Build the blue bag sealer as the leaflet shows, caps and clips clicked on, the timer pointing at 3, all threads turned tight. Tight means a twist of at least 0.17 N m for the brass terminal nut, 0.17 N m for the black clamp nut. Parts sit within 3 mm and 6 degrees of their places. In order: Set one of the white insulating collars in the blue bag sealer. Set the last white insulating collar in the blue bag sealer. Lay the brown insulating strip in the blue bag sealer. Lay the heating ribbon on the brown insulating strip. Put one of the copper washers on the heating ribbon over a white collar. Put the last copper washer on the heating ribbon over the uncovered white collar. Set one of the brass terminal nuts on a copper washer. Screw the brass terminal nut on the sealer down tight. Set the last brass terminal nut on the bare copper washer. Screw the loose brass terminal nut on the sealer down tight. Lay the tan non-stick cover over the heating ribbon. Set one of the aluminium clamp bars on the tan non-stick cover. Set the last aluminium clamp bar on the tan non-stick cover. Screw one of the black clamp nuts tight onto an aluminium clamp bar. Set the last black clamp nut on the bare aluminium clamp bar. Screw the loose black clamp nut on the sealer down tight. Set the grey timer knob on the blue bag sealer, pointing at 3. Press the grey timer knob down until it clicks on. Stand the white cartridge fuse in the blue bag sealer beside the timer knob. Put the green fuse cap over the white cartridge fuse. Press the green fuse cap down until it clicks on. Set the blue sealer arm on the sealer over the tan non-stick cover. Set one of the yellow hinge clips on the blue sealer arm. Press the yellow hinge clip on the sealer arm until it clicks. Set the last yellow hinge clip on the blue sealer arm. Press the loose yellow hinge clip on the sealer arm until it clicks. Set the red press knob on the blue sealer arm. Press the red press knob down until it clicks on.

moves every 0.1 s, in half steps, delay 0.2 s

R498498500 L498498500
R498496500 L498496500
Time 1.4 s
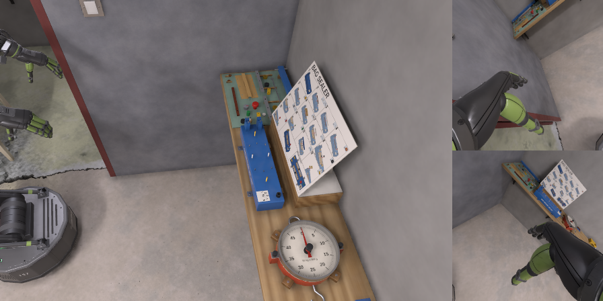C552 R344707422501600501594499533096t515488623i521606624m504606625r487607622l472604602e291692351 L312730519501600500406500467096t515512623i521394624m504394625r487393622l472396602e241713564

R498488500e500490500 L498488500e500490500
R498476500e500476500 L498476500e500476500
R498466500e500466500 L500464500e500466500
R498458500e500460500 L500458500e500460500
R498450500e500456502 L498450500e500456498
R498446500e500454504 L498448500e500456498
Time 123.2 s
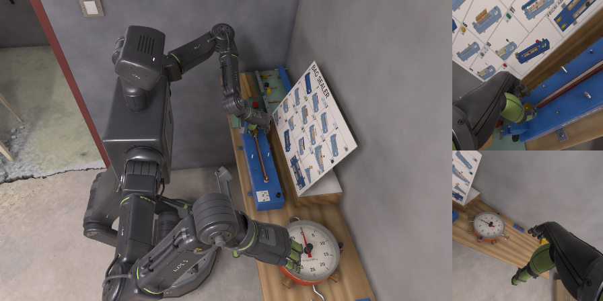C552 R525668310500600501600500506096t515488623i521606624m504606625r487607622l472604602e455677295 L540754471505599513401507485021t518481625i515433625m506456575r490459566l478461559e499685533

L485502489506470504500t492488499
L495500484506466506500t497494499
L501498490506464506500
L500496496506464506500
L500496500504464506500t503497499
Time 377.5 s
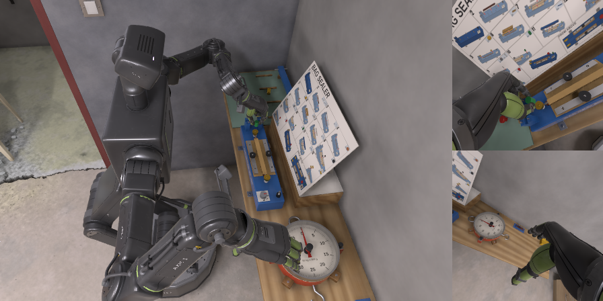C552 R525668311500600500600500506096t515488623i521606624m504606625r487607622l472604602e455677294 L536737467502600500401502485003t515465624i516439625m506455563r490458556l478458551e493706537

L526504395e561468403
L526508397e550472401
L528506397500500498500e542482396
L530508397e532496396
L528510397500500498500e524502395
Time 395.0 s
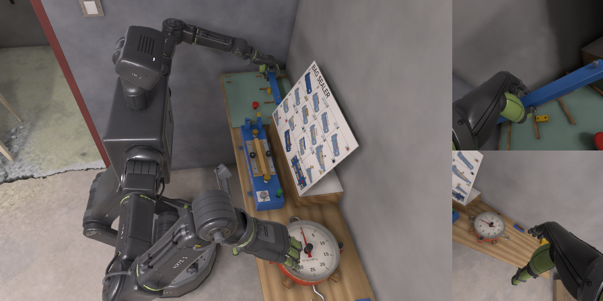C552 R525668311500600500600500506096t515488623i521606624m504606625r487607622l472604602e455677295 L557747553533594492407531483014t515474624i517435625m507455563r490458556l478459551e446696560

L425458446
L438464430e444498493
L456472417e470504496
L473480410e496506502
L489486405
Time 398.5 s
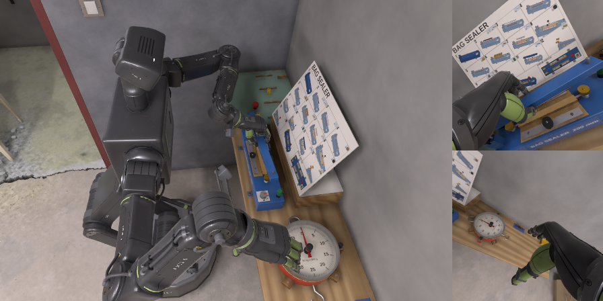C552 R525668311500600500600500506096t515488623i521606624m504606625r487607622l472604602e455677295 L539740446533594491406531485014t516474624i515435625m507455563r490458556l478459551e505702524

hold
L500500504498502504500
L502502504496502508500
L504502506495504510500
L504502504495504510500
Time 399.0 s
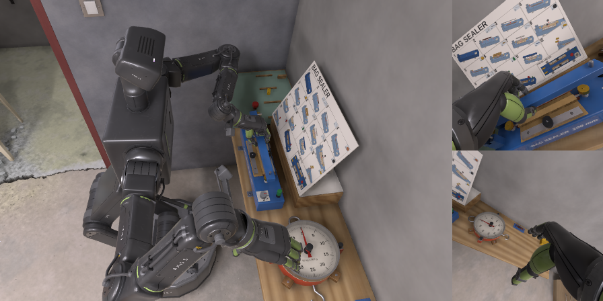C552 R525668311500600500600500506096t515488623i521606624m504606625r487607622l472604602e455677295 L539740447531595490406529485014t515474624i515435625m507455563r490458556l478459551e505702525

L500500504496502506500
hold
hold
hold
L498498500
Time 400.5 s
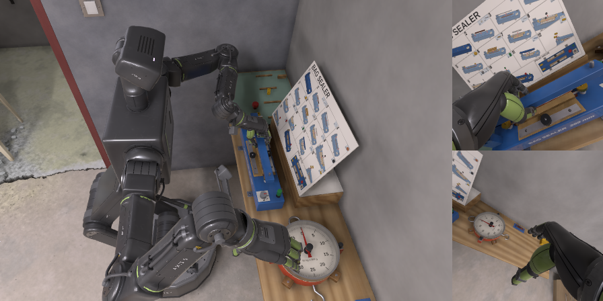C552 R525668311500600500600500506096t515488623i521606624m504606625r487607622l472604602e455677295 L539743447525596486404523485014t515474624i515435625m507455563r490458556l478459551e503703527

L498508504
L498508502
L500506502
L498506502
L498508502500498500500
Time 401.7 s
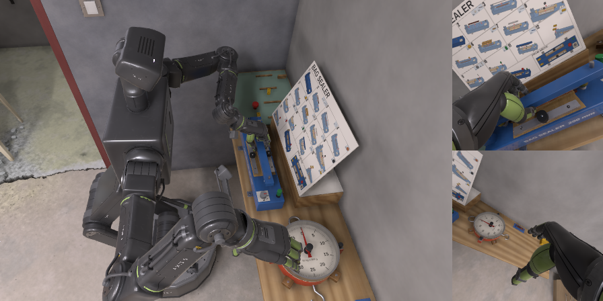C552 R525668311500600500600500506096t515488623i521606624m504606625r487607622l472604602e455677295 L540749447524596486404522484014t515474624i515435625m507455563r490458556l478459551e503706527

Lt500504500i500496500
Lt500505500i500494500m500501503r500501502l500501502
Lt501504500i500494500m500502507r501503503l501503503
Lt501501500i500498500m500502507r500501506l501502505
Lm500501507r500501504
Li500501500m499499505r500500503
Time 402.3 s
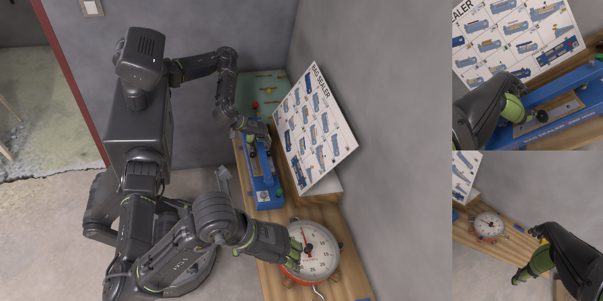C552 R525668311500600500600500506096t515488623i521606624m504606625r487607622l472604602e455677295 L540749447524596486404522484023t514480624i515428625m507456566r490459558l478460553e503706527

Lt500499500r500500502l500500502
Lr500500502
Lm500500501r500500502l500500502
Lr500500502
L498490502m500500501r500500502l501500502
L498478502
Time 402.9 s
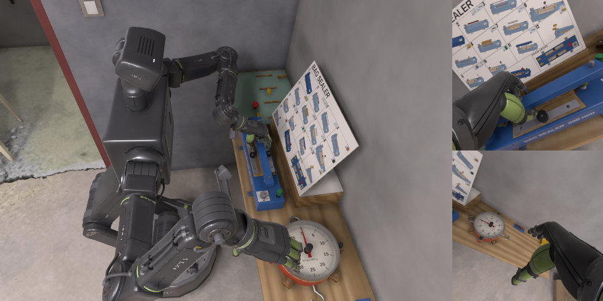C552 R525668311500600500600500506096t515488623i521606624m504606625r487607622l472604602e455677295 L540749447524596486404522484022t515479624i515428625m506456573r490460564l478461558e503706527

L500460504
L500442506e502466506
L501444524500502502500e487462521
L501464552502502504500e466468544
L504482580504502506500
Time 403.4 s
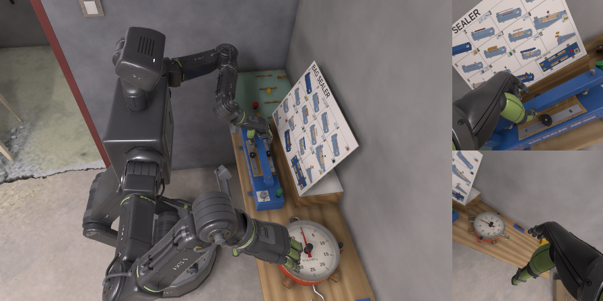C552 R525668311500600500600500506096t515488623i521606624m504606625r487607622l472604602e455677295 L540741447524596486404522484022t515479624i515428625m506457574r490460566l479461560e503702527

L505490600506502508500
L504496608505504510500
L504504608505504510500
L504514606505504510500
L506526603505504510500e417492544
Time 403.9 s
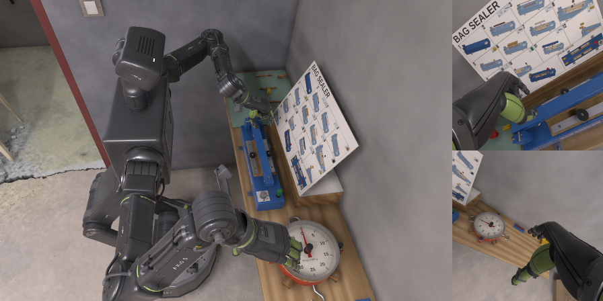C552 R525668311500600500600500506096t515488623i521606624m504606625r487607622l472604602e455677295 L541736469518598489402516488021t515479624i515428625m506457574r490460566l479461560e486696545

L507540599505502510500
L505552594505502510500
L503562590507504510500
L503566584508504508500
L504566570506502506500
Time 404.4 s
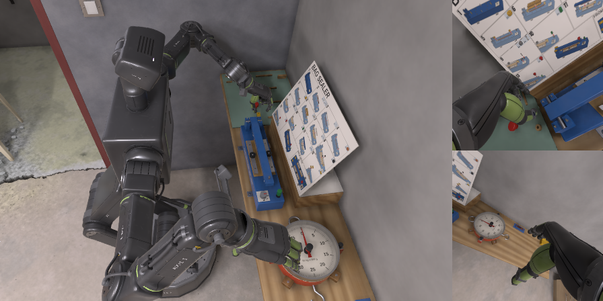C552 R525668311500600500600500506096t515488623i521606624m504606625r487607622l472604602e455677295 L543745496507600494401507491021t515479624i515428625m506457574r490460566l479461560e464696556

L503564550504502504500
L500554530502502504500
L499542512
L500524502
L498510500
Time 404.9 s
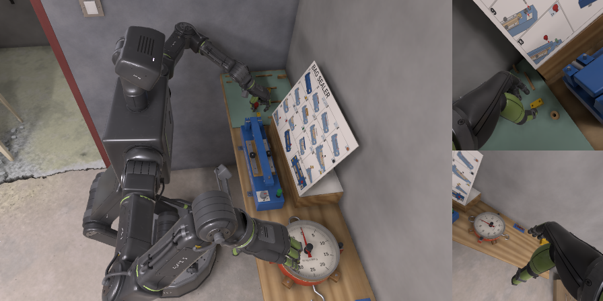C552 R525668311500600500600500506096t515488623i521606624m504606625r487607622l472604602e455677295 L544763513501600498400501494021t515479624i515428625m506457574r490460566l479461560e458699558

hold
hold
hold
Lt500495500i500504500
hold
Li500504500
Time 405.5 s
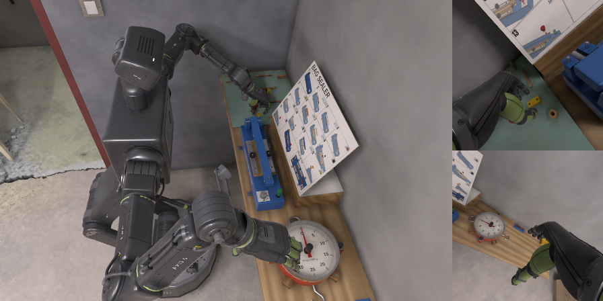C552 R525668311500600500600500506096t515488623i521606624m504606625r487607622l472604602e455677295 L544766513501600498400501494021t515479624i515428625m506457574r490460566l479461560e459700558

Lt500496499i500504499
Lt501486496i502514496m500500498r500500498l500499498
Lt500495499i500505499m501500500r500500499l500500499
L498502500t501488497i501511497m500500498r500500498l500500498
L498512498502498498500t499508502i498493502m500500502r500500502l500500501
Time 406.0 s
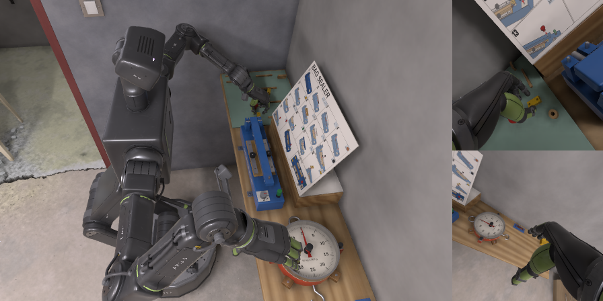C552 R525668311500600500600500506096t515488623i521606624m504606625r487607622l472604602e455677295 L544766513501600498400501494004t516467622i516439623m506457573r490460565l479461559e459700558

L498516498i499493502
L498516500m500500502r500500502
L500510500
hold
hold
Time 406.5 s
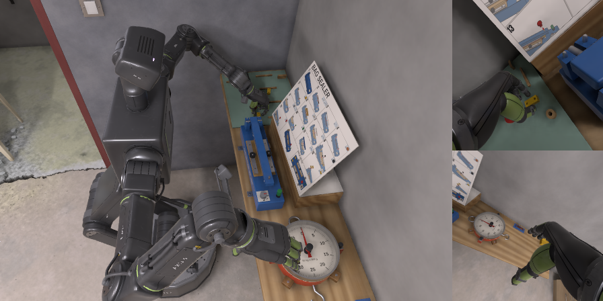C552 R525668311500600500600500506096t515488623i521606624m504606625r487607622l472604602e455677295 L544770513501600499400501493012t515473624i515434625m506457575r490460566l479461559e460702557

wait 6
Lt500495500i500504500
hold
Li500504500
Lt500496500i500504500
Li500504500
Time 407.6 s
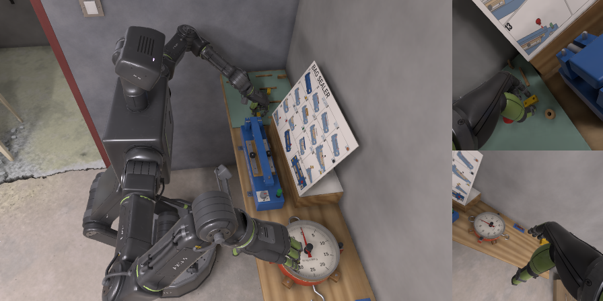C552 R525668311500600500600500506096t515488623i521606624m504606625r487607622l472604602e455677295 L544770513501600499400501493009t515470624i515436625m506457575r490460566l479461559e460702557

Lt500497500i500504500
Lt500499500i500502500
Lt501493498i501506498m500500498r500500498l500500499
Lt501488496i502511496m500500497r500500497l500500497
Lt501486495i502513495m500500497l501500497
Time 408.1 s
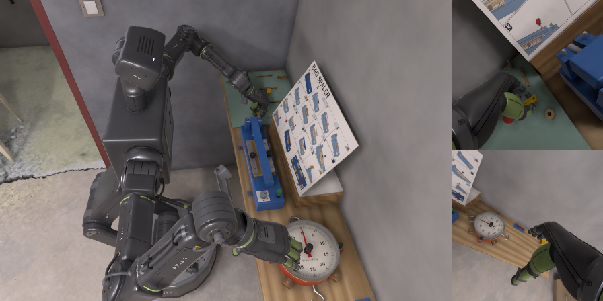C552 R525668311500600500600500506096t515488623i521606624m504606625r487607622l472604602e455677295 L544770513501600499400501493004t515468624i515440626m506457574r490460566l479461559e460702557

Li502514495m500500497r500500497
Lt501487496m500500497r500500497l501499498
Lm500500497l501499498
Lm500500497r500500497l500500498
Lm500500497l500500498
L500494500m500500497r500500497l500500498
L498482500
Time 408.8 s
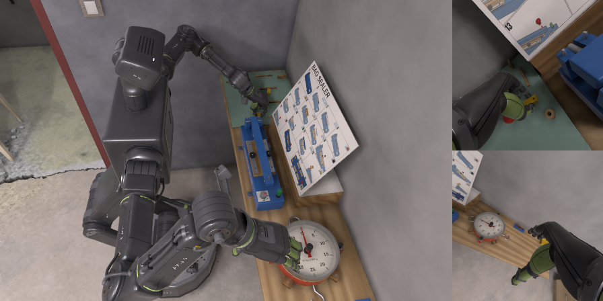C552 R525668311500600500600500506096t515488623i521606624m504606625r487607622l472604602e455677295 L544770513501600499400501493003t515466624i516441625m507456569r490460561l479460555e460702557

L498462500i502513496m500500497r500499498l500499498
L498440500
L498420492500498500500
L497412478500496500500m500499498r499499499l500499499e508472500
L496414456500494500500e526476493
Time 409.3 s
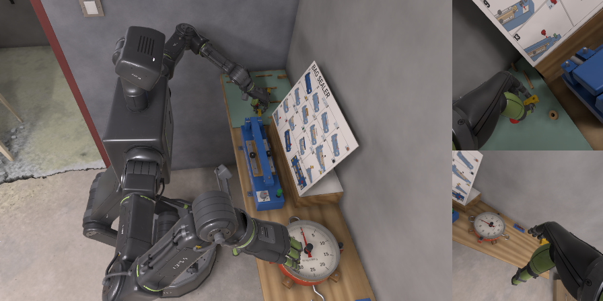C552 R525668311500600500600500506096t515488623i521606624m504606625r487607622l472604602e455677295 L544762513502600499400502493003t515466624i516441625m507456564r490459557l479459552e459700558

L494420434500492500500
L491436417500492502500r500498499
L491454407500492502500
L493472415500492500500
L493488438500494500500
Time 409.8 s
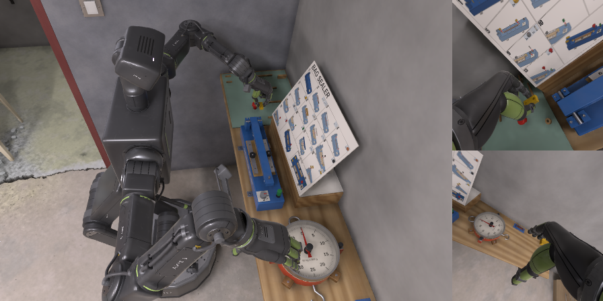C552 R525668311500600500600500506096t515488623i521606624m504606625r487607622l472604602e455677295 L542741499501600499401501488003t515466624i516441625m507455563r490458556l478458551e467695555

L494504464
L495518486
L496520500e500502502
L498510504
hold
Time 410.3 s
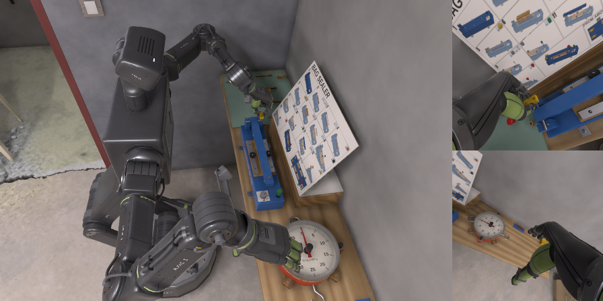C552 R525668311500600500600500506096t515488623i521606624m504606625r487607622l472604602e455677295 L541740484501600500401501483003t515466624i516441625m507455562r490457556l478458551e480695549

hold
L498504502500498500500
L496508504
hold
hold
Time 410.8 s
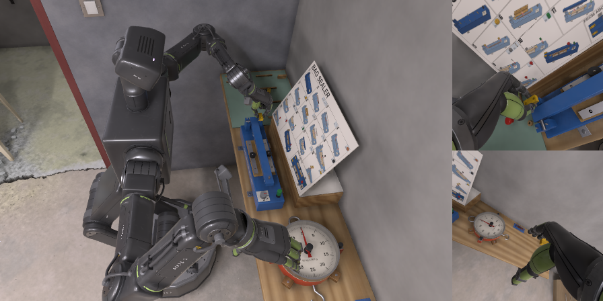C552 R525668311500600500600500506096t515488623i521606624m504606625r487607622l472604602e455677295 L541742484501600500402501483003t515466624i516441625m507455562r490457556l478458551e480695549

hold
L498500502498498498500
L498502502
L498504502
L498504502
L500502502
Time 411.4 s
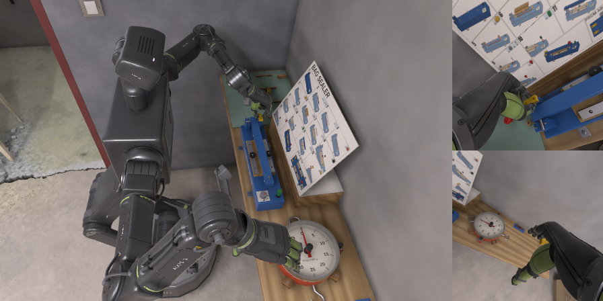C552 R525668311500600500600500506096t515488623i521606624m504606625r487607622l472604602e455677295 L541743484502600499402501482003t515466624i516441625m507455562r490457556l478458551e480695549

hold
hold
hold
Lt501493498i501507498
Lt500501500i500501500
Lt500502500i500498500
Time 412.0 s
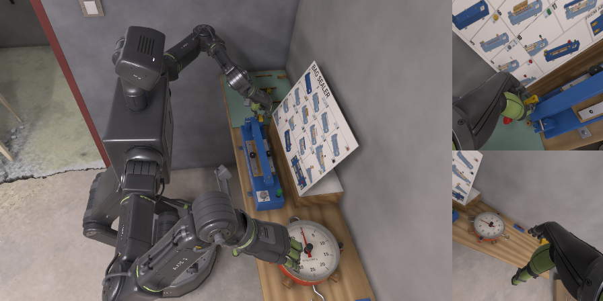C552 R525668311500600500600500506096t515488623i521606624m504606625r487607622l472604602e455677295 L541743484502600499402501482003t515466624i516441625m507455562r490457556l478458551e480696549

Lt500504500i500496500
hold
Li499497500m500500501
Lm500500502r500501502l500501501
Lm500501507r500502506l501502505
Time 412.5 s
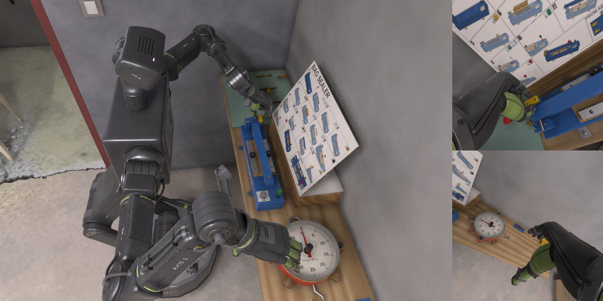C552 R525668311500600500600500506096t515488623i521606624m504606625r487607622l472604602e455677295 L541743484502600499402501482009t515470624i516437626m507455562r490457556l478458551e480696549

Li500499500m500501505r500502504l500502504
Lm499501507r500503504l501502506
Lm499500505r500501505
Lm500500505l501500504
Lm500500502l500500502
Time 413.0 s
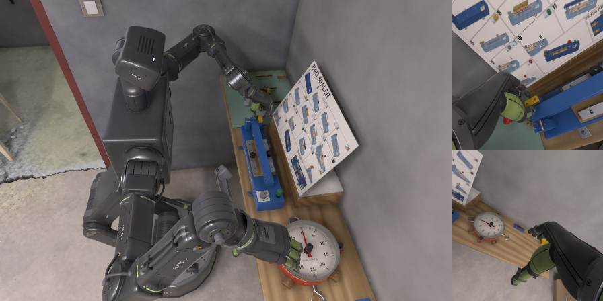C552 R525668311500600500600500506096t515488623i521606624m504606625r487607622l472604602e455677295 L541743484502600499402501482010t515471624i515434626m506457570r490460561l479461556e480696549

Lm500500502r500500502
Lr500500501
L496500502
hold
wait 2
L498488502
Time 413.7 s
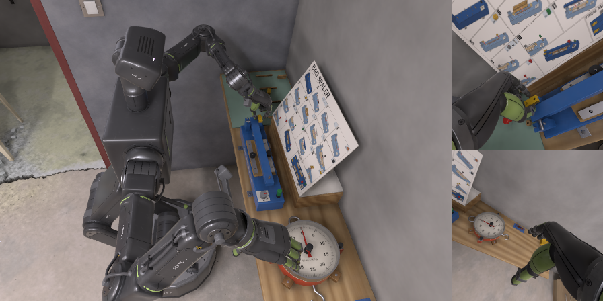C552 R525668311500600500600500506096t515488623i521606624m504606625r487607622l472604602e455677295 L541744484502600499402501482010t515471624i515434626m506457574r490460566l478461559e480696549

L496480502
L486480499500500502500
L476490499
L476500499
L482508499
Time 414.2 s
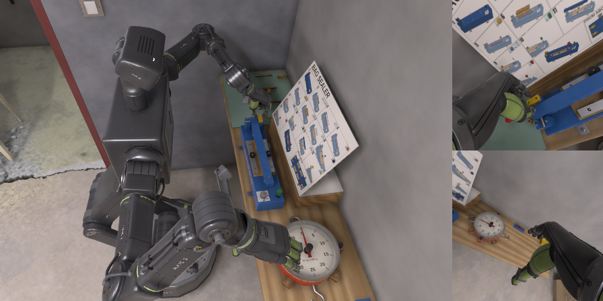C552 R525668311500600500600500506096t515488623i521606624m504606625r487607622l472604602e455677295 L539740484501600499402501482010t515471624i515434626m506457574r490460566l478461559e480695549

L490514499
L494518502
L494522502
L494530502502500504500
L494536502
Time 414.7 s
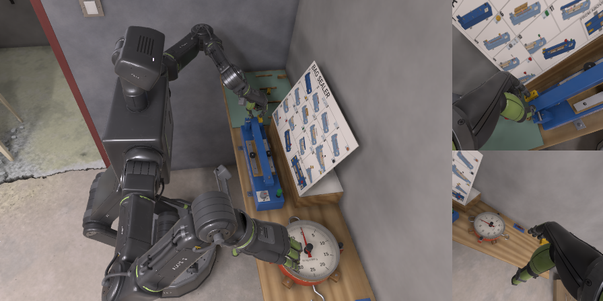C552 R525668311501600500600499506096t515488623i521606624m504606625r487607622l472604602e455677295 L536742484503600499402503481010t515471624i515435625m506457574r490460566l478461559e478696550

L492540502
hold
Li500498501
L492526502
L494512502i500498502
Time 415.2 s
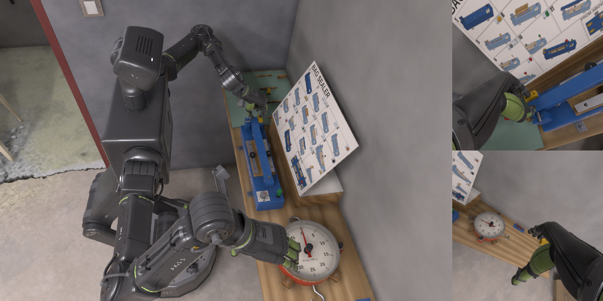C552 R524668311501600500600499506096t515488623i521606624m504606625r487607622l472604602e455677295 L537743484505600500402505481010t515471624i515436624m506457574r490460566l478461559e478696550

L502494504t500501500
L512480505i500499501e508484498
L522474505e508482494
L522478505i500501499
L514488503
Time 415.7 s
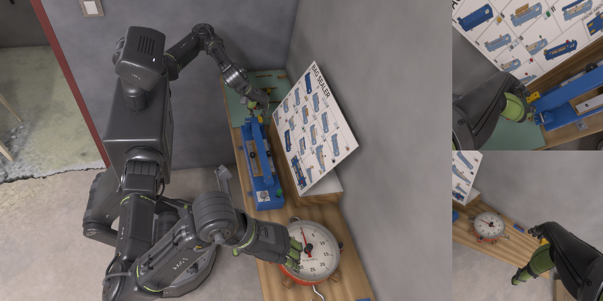C552 R525668311500600500600500506096t515488623i521606624m504606625r487607622l472604602e455677295 L539739484501600500402500481012t515472624i515433626m506457574r490460566l478461559e480694549

hold
hold
hold
L501504516500502500500t500502500i499498500
L504510532502504500500
L511518557506506500500i500498500
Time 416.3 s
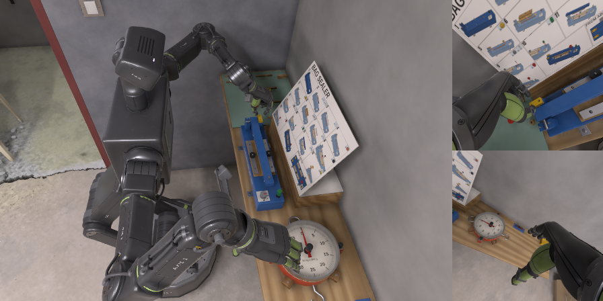C552 R525668311500600500600500506096t515488623i521606624m504606625r487607622l472604602e455677295 L541738484500600500402500482011t515472624i515435625m506457574r490460566l478461559e480693549

L516524577508510500500i500499500
L519530591508512500500
L521532597510512501500
L521532597510512501500
L521532597510512499500
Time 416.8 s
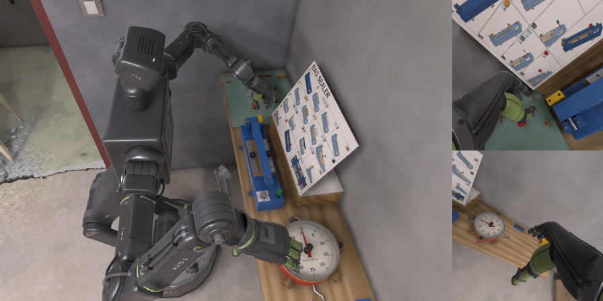C552 R525668311500600500600500506096t515488623i521606624m504606625r487607622l472604602e455677295 L545744501500600505401500489014t515474624i515433625m506456574r490460566l478461559e470696554

L523532597510512499500e469498510
L521532597510514499500
L521532597510514499500
L521532595510512499500
L521532595510512499500
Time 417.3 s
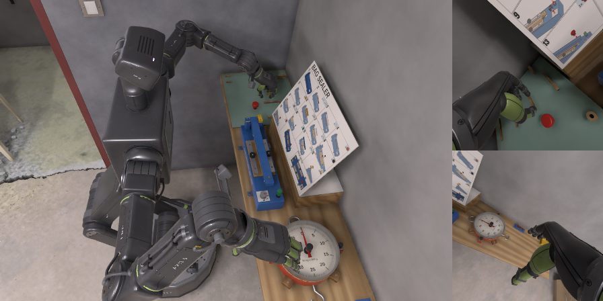C552 R525668311500600500600500506096t515488623i521606624m504606625r487607622l472604602e455677295 L552754530501599516400501502014t515474624i515433625m506456574r490460566l478461559e459697558

L519530589510512499500
L516526573510510499500
L513522553506508498500
L506524528
L500522508
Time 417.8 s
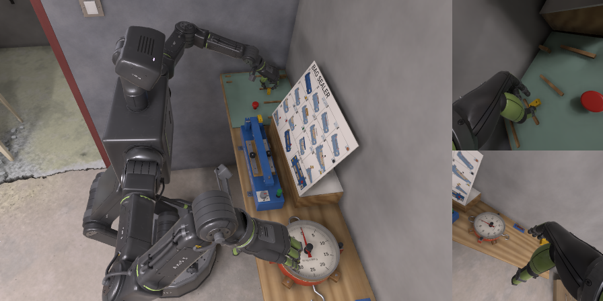C552 R525668311500600500600500506096t515488623i521606624m504606625r487607622l472604602e455677295 L558762552504597523401501512014t515474624i515433625m506456574r490460566l478461559e459698558

L498514500502500500500
hold
hold
hold
hold
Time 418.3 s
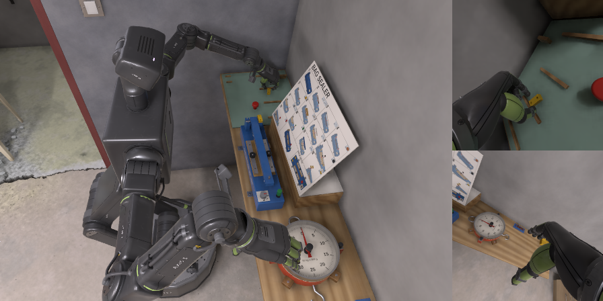C552 R525668311500600500600500506096t515488623i521606624m504606625r487607622l472604602e455677295 L559766556504597525401501514014t515474624i515433625m506456574r490460566l478461559e460700557

hold
L498496498
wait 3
L500506500500500498500
L500516498
L498518498
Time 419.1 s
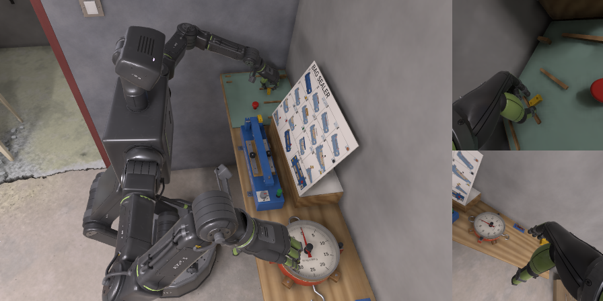C552 R525668311500600500600500506096t515488623i521606624m504606625r487607622l472604602e455677295 L559767556505597525401501514014t515474624i515433625m506456574r490460566l478461559e460700557

L498512500
L498506500
hold
hold
hold
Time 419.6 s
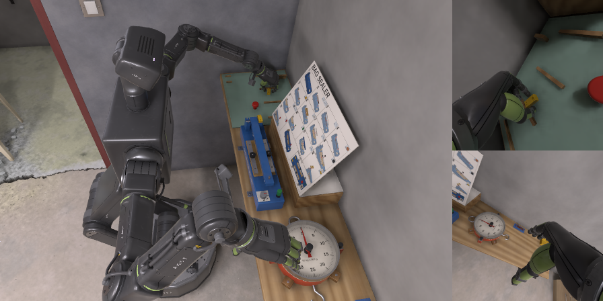C552 R525668311500600500600500506096t515488623i521606624m504606625r487607622l472604602e455677295 L559770556505597525401502514014t515474624i515433625m506456574r490460566l478461559e461701557

Lt500496500i500505500
hold
Li500505500
Lt500497500i500505500
Lt500497500i500505500
Li501506500
Lt500501500i500502499
